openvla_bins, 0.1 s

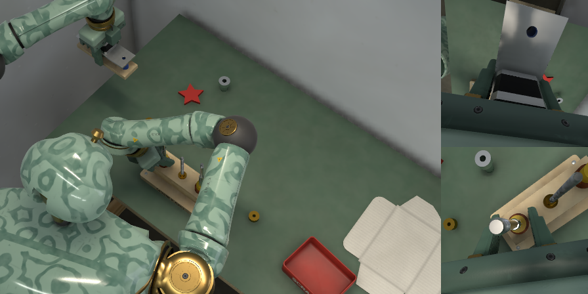R -140 20 1700, 45 21 87, 47 77 -43, 39. L -283 -233 1675, -4 50 87, 60 -68 42, 48. Base. Camera 1578, 4 -50 -86

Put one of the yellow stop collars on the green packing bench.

127 130 127 128 128 128 90 128 128 128 128 128 128 87 128 128 128
